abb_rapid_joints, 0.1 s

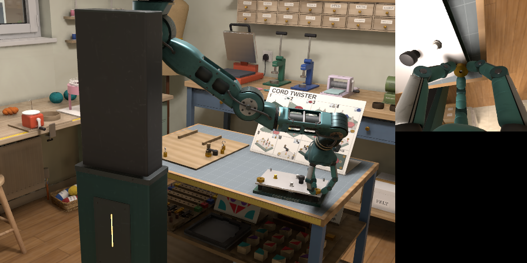R joints 74 49 37 38 -99 72, 287 -475 57, 0 0 -100, -81 -58 0, 24, tips 0 -20 153, 18 10 152, -18 10 153. Torso joints 767. Base. Camera -1104 -643 651, 88 37 -29, 40 -92 2
MoveAbsJ [73.9,48.7,37.0,38.0,-99.2,72.2], vmax, fine, tool0;
g_MoveTo 23.8;
Set_thumb [0.0,-19.7,152.9];
Set_index [17.6,10.2,152.5];
Set_middle [-17.9,10.3,152.9];
Set_torso [766.8];
Set_base [0.0,0.0,0.0];

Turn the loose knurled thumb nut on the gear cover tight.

MoveAbsJ [73.9,48.8,36.8,37.9,-99.1,72.1], vmax, fine, tool0;
g_MoveTo 7.4;
Set_thumb [0.0,-11.4,149.1];
Set_index [8.4,5.0,147.7];
Set_middle [-7.7,4.2,148.1];
Set_base [-0.1,0.0,0.0];
